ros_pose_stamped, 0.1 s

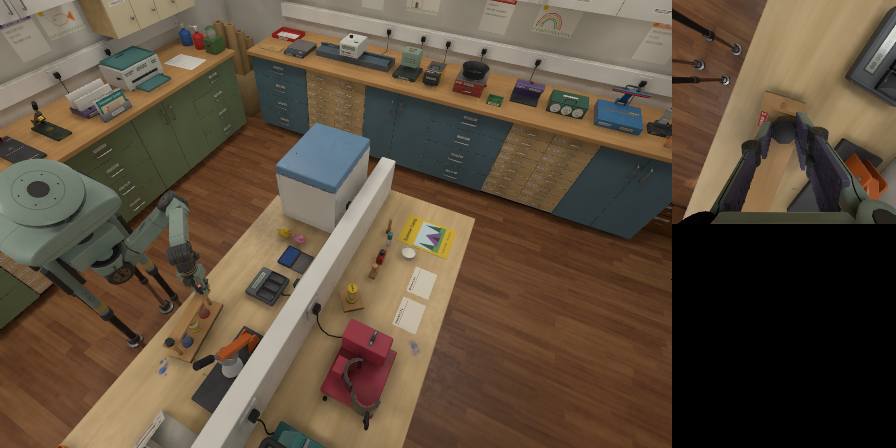R 622 94 161, 0 0 -100, 87 49 0, 29. Base. Camera 1416 -236 1384, -30 56 -77, 88 48 1
pose: {position: {x: 0.6218, y: 0.0945, z: 0.1608}, orientation: {x: 0.506, y: 0.862, z: 0.002, w: 0.001}}
gripper: {position: 0.0290}
base: {forward: 0.0000, left: 0.0000, turn_left: 0.000}

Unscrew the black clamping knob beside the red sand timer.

pose: {position: {x: 0.6211, y: 0.0937, z: 0.1617}, orientation: {x: 0.505, y: 0.863, z: 0.001, w: 0.004}}
gripper: {position: 0.0231}
base: {forward: -0.0002, left: -0.0002, turn_left: 0.000}
